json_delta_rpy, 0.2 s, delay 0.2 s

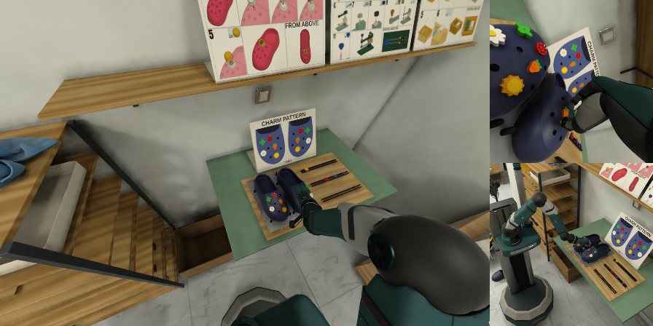R 347 509 932, 47 25 -85, 10 94 33, 11, tips 15 28 124, 15 65 126, 6 43 74. Base. Head 70 50. Camera -34 245 1618, 22 60 -77, 94 -34 0

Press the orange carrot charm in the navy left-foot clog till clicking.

{"arm": {"grip": 0.09, "middle": {"middle_x": 0.1, "middle_y": -0.1, "middle_z": -2.2}}}
